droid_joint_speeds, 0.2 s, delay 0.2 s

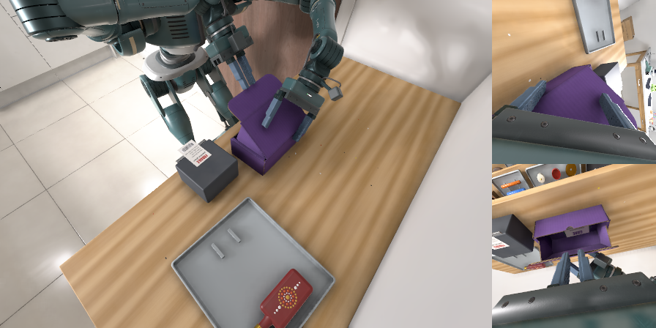R joints 121 30 -101 122 78 -76 88, 446 -52 172, 60 8 -79, -13 99 0, 16. L joints 95 18 -99 67 -52 51 9, 584 -47 97, 10 -70 -71, -48 -66 58, 101. Torso joints 262. Base. Camera 836 -390 545, -43 36 -83, 65 76 -1

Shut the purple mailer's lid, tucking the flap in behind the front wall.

[-0.14, -0.02, -0.19, 0.26, -0.66, 0.00, 0.44, 0.85, 0.00, 0.00, 0.00, 0.01, 0.00, -0.01, 0.01, 0.09, 0.001, 0.000, 0.000, 0.00]
